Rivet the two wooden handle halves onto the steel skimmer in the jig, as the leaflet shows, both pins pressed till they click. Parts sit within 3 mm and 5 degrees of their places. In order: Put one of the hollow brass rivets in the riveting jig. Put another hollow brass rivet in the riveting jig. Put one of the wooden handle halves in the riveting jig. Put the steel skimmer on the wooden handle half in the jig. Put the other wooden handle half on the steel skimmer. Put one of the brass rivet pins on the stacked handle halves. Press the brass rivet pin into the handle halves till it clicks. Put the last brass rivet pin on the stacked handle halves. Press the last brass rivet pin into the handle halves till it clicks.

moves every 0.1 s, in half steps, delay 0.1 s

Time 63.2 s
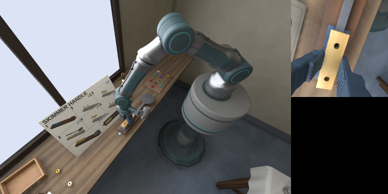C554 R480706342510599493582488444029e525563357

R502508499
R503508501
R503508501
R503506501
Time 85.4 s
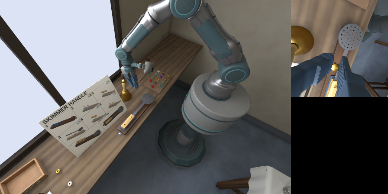C554 R487677387525595484579470447012e535547386

R462508370
R460514370499502502500
R460524372501502502500
R462538374
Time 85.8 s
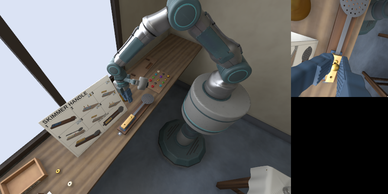C554 R478681360524596485579472445012e531552371

R466550381499502503500
R472566406499502504500
R480576433
R489568461
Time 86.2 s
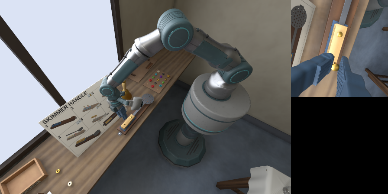C554 R472694339523596485579473445012e524564359

R496550482
R501524496
hold
hold
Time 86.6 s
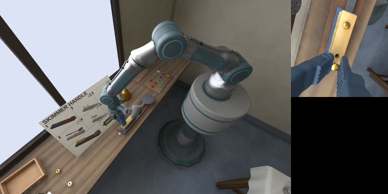C554 R471701337522596485579473445012e522569358

hold
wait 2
R503498501
R505498502
hold
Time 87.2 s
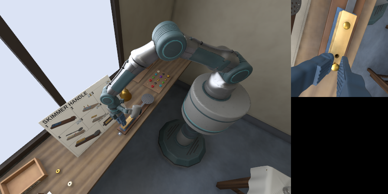C554 R471701337522596485579473445012e522569358

hold
hold
R508506504501500502500
R515512505
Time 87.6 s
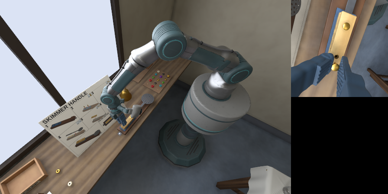C554 R472702337522596485579473445012e522569358

R514512504501500502500
R509508501
R504508501
R504506501
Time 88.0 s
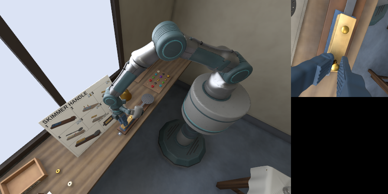C554 R473704338521597485579474445012e521570358

R503506501
R504504501
R502502499
hold
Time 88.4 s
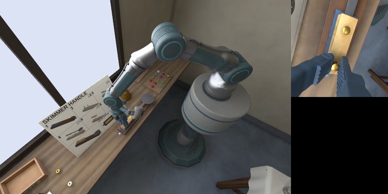C554 R473705338521597485579474445012e521571358

hold
hold
R504500501500500500510
R504500501500500500506
hold
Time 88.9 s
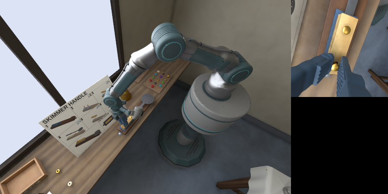C554 R473706338521597485579474445018e521571358

hold
hold
hold
R502492499505500507500
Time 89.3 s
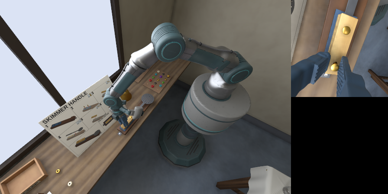C554 R474706338521597485579474445018e521571358

R502482499509500514500
R497472503514500520500
R492470506516500523500
R487482506514500520500
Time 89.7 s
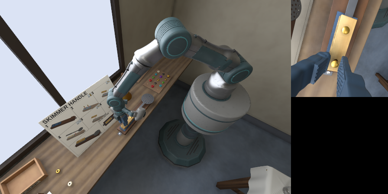C554 R472701338508599494581490443018e525563355

R489498504509500511500
R495510503503500505500
R501514502
R506514501
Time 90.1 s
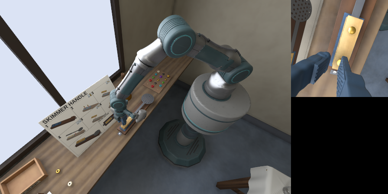C554 R470702339503600497582496443018e526563353

R506520501
R504520500
R504522500
R506522501
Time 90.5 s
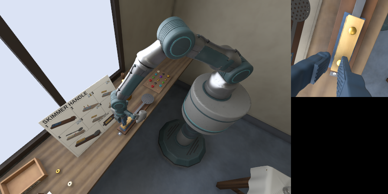C554 R471705339503600497582496443018e525565353

hold
hold
R502500503
R501484502503500501522
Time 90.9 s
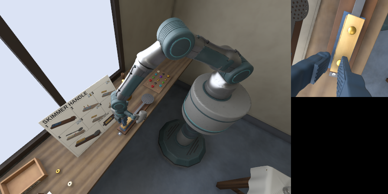C554 R471705339503600497582496443018e525565353

R501460502
R507438500
R514416503
R521406503
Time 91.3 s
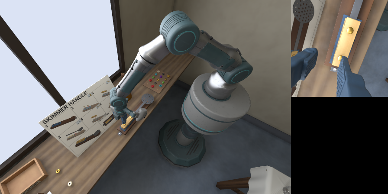C554 R472694339503600498582497443040e530556354

R527406504
R532420505
R528440506
R522462505499500498500
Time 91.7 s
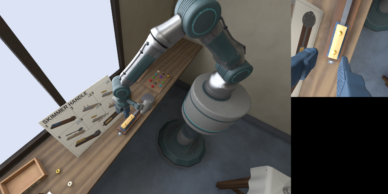C554 R477677340502600498582497443040e539543356

R511480502
R506492501
hold
hold
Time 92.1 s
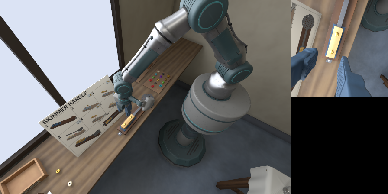C554 R478675341503600498582496443040e541542357

hold
hold
hold
hold
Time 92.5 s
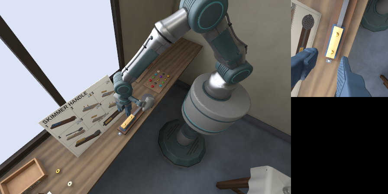C554 R478675341503600498582496443040e541542357

hold
hold
hold
hold
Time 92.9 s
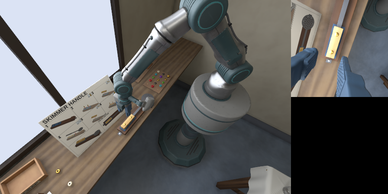C554 R478675341503600498582496443040e541542357

done
